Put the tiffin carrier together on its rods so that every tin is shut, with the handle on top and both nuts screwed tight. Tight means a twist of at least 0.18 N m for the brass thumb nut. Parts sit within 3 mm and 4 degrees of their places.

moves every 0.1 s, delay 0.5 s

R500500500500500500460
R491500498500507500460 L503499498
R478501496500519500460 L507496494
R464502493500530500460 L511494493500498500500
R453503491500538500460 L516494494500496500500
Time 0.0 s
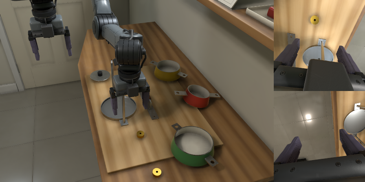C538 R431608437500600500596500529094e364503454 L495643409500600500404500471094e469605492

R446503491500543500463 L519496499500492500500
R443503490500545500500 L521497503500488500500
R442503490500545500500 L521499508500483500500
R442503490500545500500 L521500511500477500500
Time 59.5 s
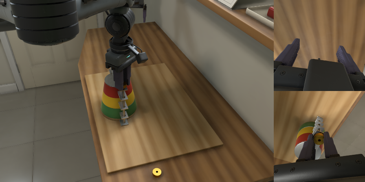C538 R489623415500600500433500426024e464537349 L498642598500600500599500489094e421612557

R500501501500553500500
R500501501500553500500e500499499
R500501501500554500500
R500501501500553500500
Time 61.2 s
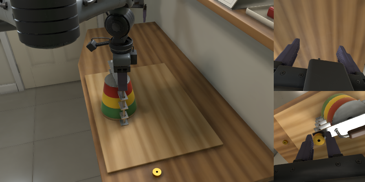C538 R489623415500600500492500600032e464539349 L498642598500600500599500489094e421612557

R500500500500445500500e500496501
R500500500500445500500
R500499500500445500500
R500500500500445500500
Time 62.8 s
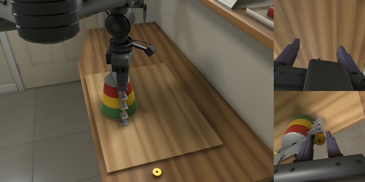C538 R489623415500600500503500400032e464537350 L498642598500600500599500489094e421612557

R499500500500445500500e499498500
R500500500500445500500
R500500500500445500500
R500500500500445501500e500498500
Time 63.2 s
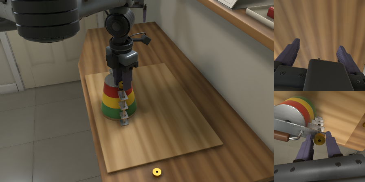C538 R489623415500600499577500436032e464536350 L498642598500600500599500489094e421612557

R500500500500448501468
R501499500500468500500
R500500500500489500500
hold
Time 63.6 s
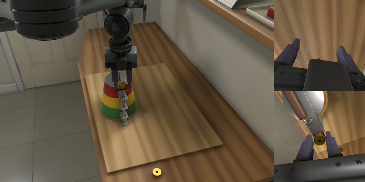C538 R489623415501600500599499515032e464535350 L498642598500600500599500489094e421612557

hold
hold
hold
hold
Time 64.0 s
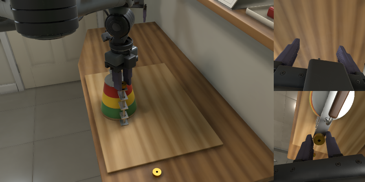C538 R489623415500600500566500575032e464535350 L498642598500600500599500489094e421612557

R500500500500524500500
R500500500500547500500e500499500
R500500500500554500500
R500500500500555500500
R500500500500556500500
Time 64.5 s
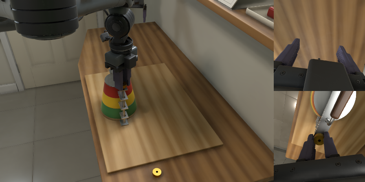C538 R489623415500600500565500576024e464535350 L498642598500600500599500489094e421612557

R500500500500555500500e500498501
R500500500500555500500
R500500500500555500500
R500500500500555500500
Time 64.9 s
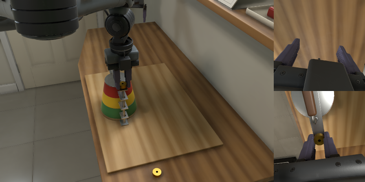C538 R489623415500600500598500520024e464535350 L498642598500600500599500489094e421611557

R500500500500555500500e500500500
R500500500500556500500
R500500500500556500500
R500500500500555500500e500500500
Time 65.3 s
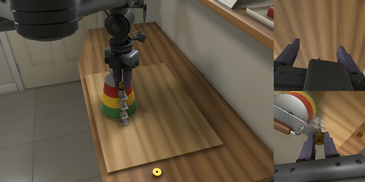C538 R489623415500600500580500439024e464536350 L498642598500600500599500489094e421612557

R500500500500555500500
R500500500500555500500
R500500501500555500500
R500500501500555500500e501500501
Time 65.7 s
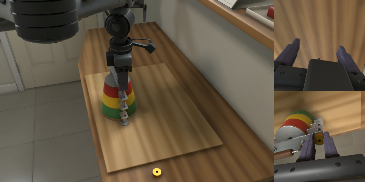C538 R489624415500600500507500400024e464537349 L498642598500600500599500489094e421611557

R500500501500555500500
R500500501500555500500e500500499
R500500501500556500500
R500500501500556500500e500498499
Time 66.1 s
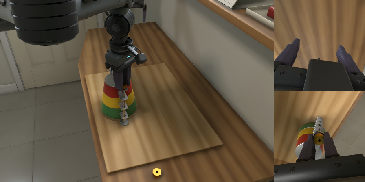C538 R489624415500600500430500428024e464537349 L498642598500600500599500489094e421611557

R500500501501555500500
R500500501500555500500
R500500501500555500500
R500500501501555500500e499500500
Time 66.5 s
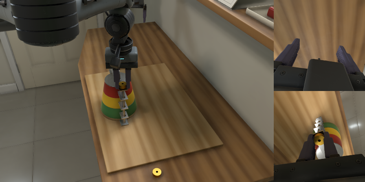C538 R489624415500600500400500505024e464538349 L498642598500600500599500489094e421612557

R500500501501552500515
R500500500500532500508
R500500500500511500500
hold
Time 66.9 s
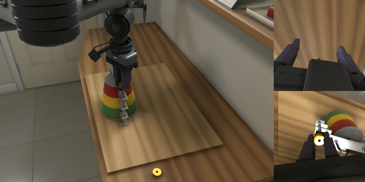C538 R489624415500600500437500578024e464538349 L498642598500600500599500489094e421612557

R500500500
hold
hold
hold
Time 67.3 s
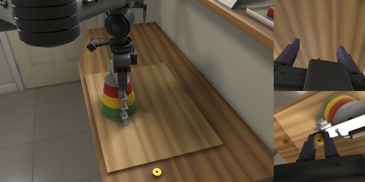C538 R489624415500600500492500600029e464538349 L498642598500600500599500490094e421612557

hold
R500500500500476500500
R500500500500453500500
R500500500500446500500e500498500
R500500500500445500500
R500500500500445500500
R500500500500445500500e500497501
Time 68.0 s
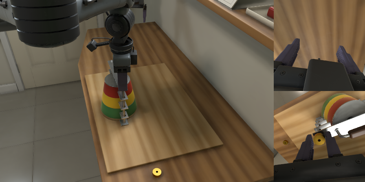C538 R489624415500600500493500600032e464538349 L498642598500600500599500489094e421612557

R500500500500445500500
R500500500500445500500
R499500500500445500500
R500500500500445500500e500497500
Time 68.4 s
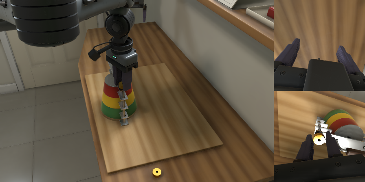C538 R489624415500600500425500566032e464538349 L498642598500600500599500489094e421611557

R501500500500445500500
R501500500500445500500
R499500500500445500500e499498499
R499500499500445500500
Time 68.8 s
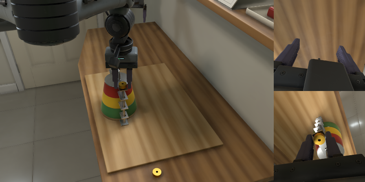C538 R489624415500600500401500488032e464538349 L498642598500600500599500489094e421612557

R500500500500445500500
R500500500500445500500e500498500
R500500500500445500500
R501500500500445500500
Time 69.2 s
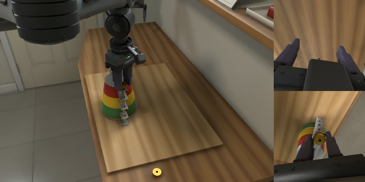C538 R489624415500600500443500418032e464537350 L498642598500600500599500489094e421611557

R500500500500444500500e499498499
R500500500500445500500
R500500500500445500500
R500500500500445500500
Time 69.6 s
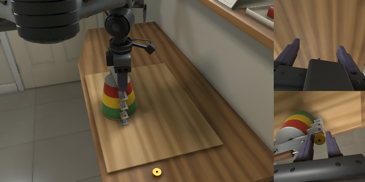C538 R489624415500600500524500403032e464536350 L498642598500600500599500489094e421611557

R500500500500445500500e499498499
R500500500500445500500
R500499500500445500500
R500500500500449501468e500497500
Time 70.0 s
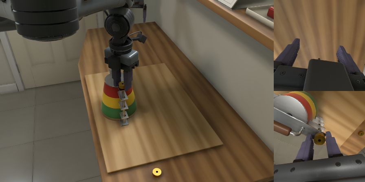C538 R489624415500600500589500453032e464536350 L498642598500600500599500489094e421612557

R500500500500468501500
R500500500500489500500
R500500500
hold
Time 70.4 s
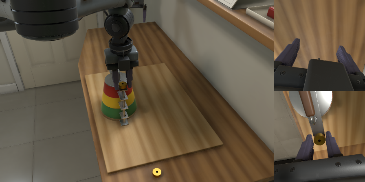C538 R489624415501600500593499536032e464536350 L498642598500600500599500489094e421612557

hold
hold
hold
R500500500500524500500
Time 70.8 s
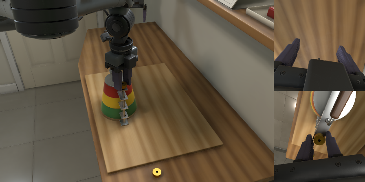C538 R489624415500600500565500576031e464535350 L498642598500600500599500489094e421612557

R500500500500547500500
R500500500500554500500e500500500
R500500500500555500500
R500500500500555500500
R500500500500555500500e500500500
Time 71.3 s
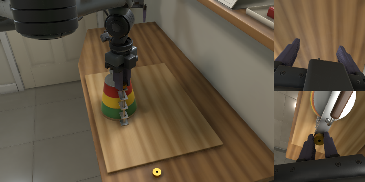C538 R489624415500600500569500572024e464535350 L498642598500600500599500489094e421612557

R500500500500555500500
R500500500500555500500
R500500500500556500500
R500500500500556500500e500499500
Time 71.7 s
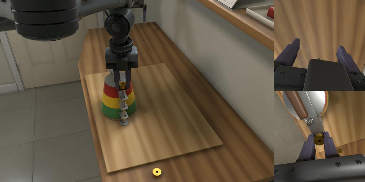C538 R489624415500600500600500498024e464536350 L498642598500600500599500489094e421611557

R499500500500555500500
R499500500500555500500
R499500500500555500500e500499501
R500500500500555500500
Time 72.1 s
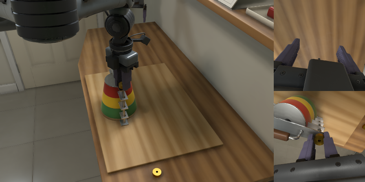C538 R489624415500600500565500424024e464536350 L498642598500600500599500489094e421611557

R500500501500555500500
R500500501500555500500
R500500501500555500500e500500499
R500500501500556500500
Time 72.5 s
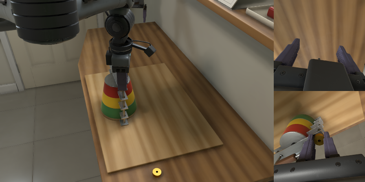C538 R489624415500600500485500401024e464537349 L498642598500600500599500489094e421611557

R500500501500555500500
R500500501500555500500e500501499
R500500501500555500500
R500500501500555500500e500498500
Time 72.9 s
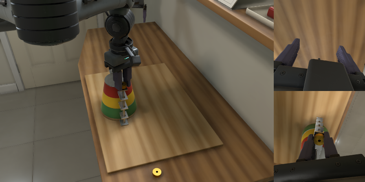C538 R489624415500600500417500445024e464538349 L498642598500600500599500489094e421612557

R500500501500555500500
R500500501500555500500
R501500501500556500500
R501500501500552500514e500498499
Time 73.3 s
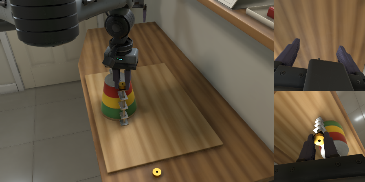C538 R489624415500600500403500526024e464538349 L498642598500600500599500489094e421612557

R500500501500532500508
hold
hold
hold
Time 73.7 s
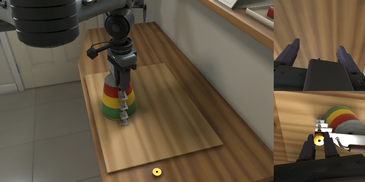C538 R489624415500600500455500590024e464538349 L498642598500600500599500489094e421612557

hold
R500500499500500500500
hold
hold
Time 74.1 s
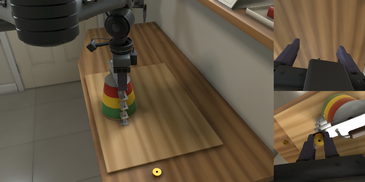C538 R489624415500600500493500600025e464538349 L498642598500600500599500489094e421612557

hold
R500500500500476500500
R500500500500453500500
R500500500500446500500
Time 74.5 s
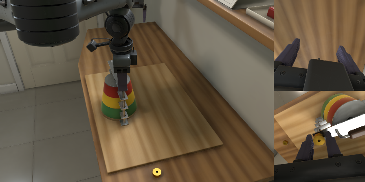C538 R489624415500600500493500600032e464538349 L498642598500600500599500489094e421612557

R500500500500445500500e500497500
R500500500500445500500
R500500500500445500500
R500500500500445500500
R500500500500445500500e500496500
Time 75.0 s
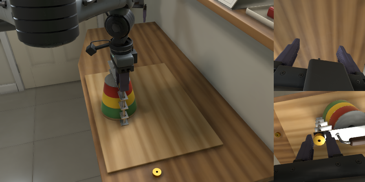C538 R489624415500600500459500591032e464538349 L498642598500600500599500489094e421612557

R500500500500445500500
R500500500500445500500
R500500500500445500500
R500500500500445500500e500497500
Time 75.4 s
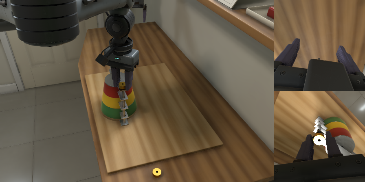C538 R489624415500600500405500530032e464538349 L498642598500600500599500489094e421612557

R500500500500445500500
R500500500500445500500
R500500500500445500500
R500500500501445500500e498498498
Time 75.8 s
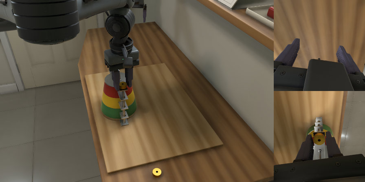C538 R489624415499600500414499449032e464537350 L498642598500600500599500489094e421612557

R500500500501444500500
R500500500500444500500
R500500500500445500500e500498501
R500500500500445500500
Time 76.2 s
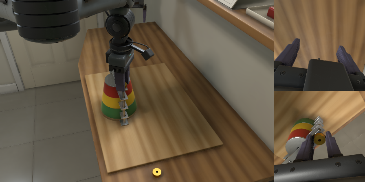C538 R489624415500600499482499402032e465537350 L498642598500600500599500489094e421612557

R500500500500445500500
R500500500500445500500e500498500
R500500500500445500500
R500500500500445500500
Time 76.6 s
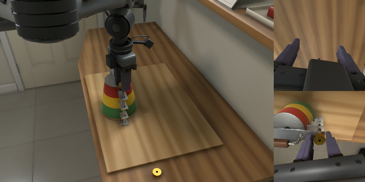C538 R489624415500600500562500421032e464537350 L498642598500600500599500489094e421611557

R500500500500445500500e499498499
R500500500500449500468
R500500500500468500500
R500500500
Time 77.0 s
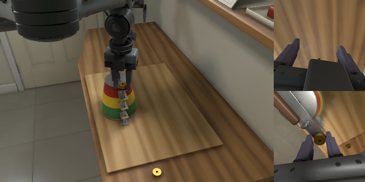C538 R489624415500600500600500494032e464536350 L498642598500600500599500489094e421612557

hold
hold
hold
hold
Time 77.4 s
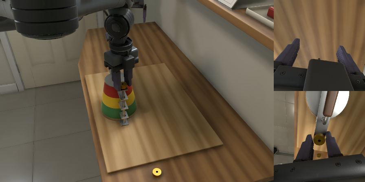C538 R489624415500600500572500569032e464535350 L498642598500600500599500489094e421612557

hold
R500500500500523500500
R500500500500547500500e500501499
R500500500500555500500
R500500500500555500500e500500499
R500500500500555500500
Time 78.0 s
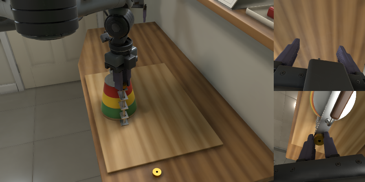C538 R489624415500600500566500575024e464535350 L498642598500600500599500489094e421612557

R500500499500555500500
R500500499500555500500e499500499
R499500500500555500500
R499500500500555500500
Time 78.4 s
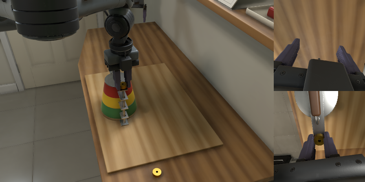C538 R489624415500600500596500529024e464536350 L498642598500600500599500489094e421612557

R499500500500555500500e500500500
R500500500500555500500
R500500500500555500500
R500500500500555500500e500499501
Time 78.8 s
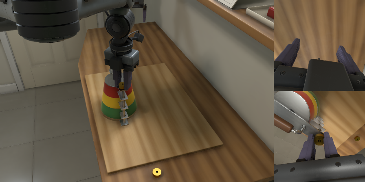C538 R489624415500600500585500448024e464536350 L498642598500600500599500490094e421612557

R500500501500555500500
R500500501500555500500
R500500501500555500500
R500500501500555500500e500500500
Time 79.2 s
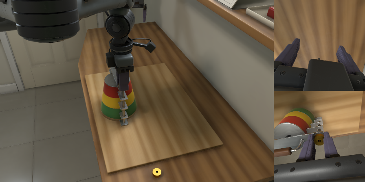C538 R489624415500600500517500402024e464537350 L498642598500600500599500489094e421612557

R500500501500555500500
R500500501500555500500
R500500501500555500500e501499502
R500500501500555500500
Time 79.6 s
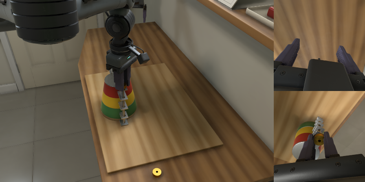C538 R489624415500600500438500422024e464537349 L498642598500600500599500489094e421612557

R501500501500555500500
R501500501500555500500
R501500501500555500500e501500501
R501500501500555500500
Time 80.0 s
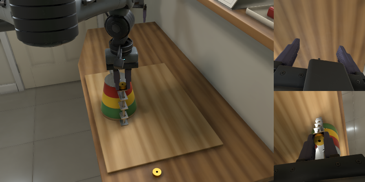C538 R489624415500600500400500494024e464538349 L498642598500600500599500489094e421612557

R501500501500551500514
R501500501500532500508
R501500501500511500500
hold
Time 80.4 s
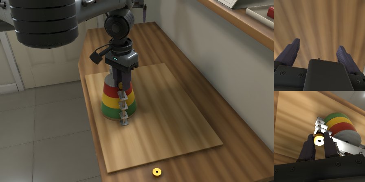C538 R489624415500600500429500571024e464539349 L498642598500600500599500489094e421612557

hold
hold
R500500500500500500500
hold
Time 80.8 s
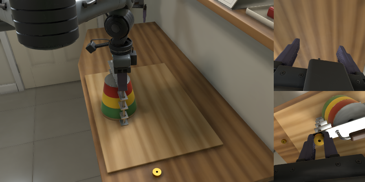C538 R489624415500600500491500600028e464539349 L498642598500600500599500489094e421611557

hold
R500500500500476500500e500496501
R500500500500452500500
R500499500500445500500
R500500499500445500500
R500500499500444500500e500496502
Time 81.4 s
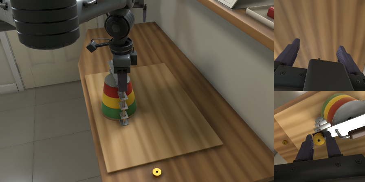C538 R489624415500600500492500600032e464539349 L498642598500600500599500489094e421611557

R500500500500444500500
R500500500500444500500
R500500500500444500500
R500500500500444500500e501497502
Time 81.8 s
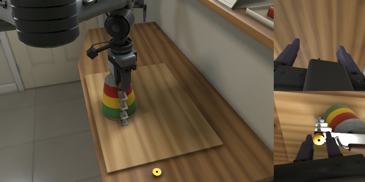C538 R489624415500600500440500580032e464538349 L498642598500600500599500489094e421612557

R500500500500444500500
R500500500500445499500
R500500500500445500500
R500500500500444500500e500498500
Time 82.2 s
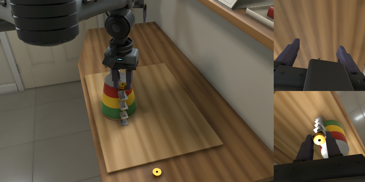C538 R489624415500600500400500507032e464538349 L498642598500600500599500489094e421612557

R500500500500444500500
R500500500500444500500
R500500500500444500500e500497501
R500500500500444500500
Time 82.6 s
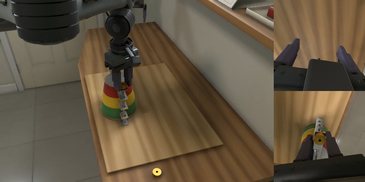C538 R489624415500600500429500429032e464537349 L498642598500600500599500489094e421612557

R500500500500444500500
R500500500500444500500e499500498
R500500500501445500500
R500500500500445500500e499496499
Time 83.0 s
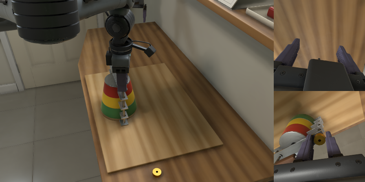C538 R489624415500600500508500400032e465537350 L498642598500600500599500489094e421611557

R500500500500448500468
R500499500500467500500
hold
R500500500
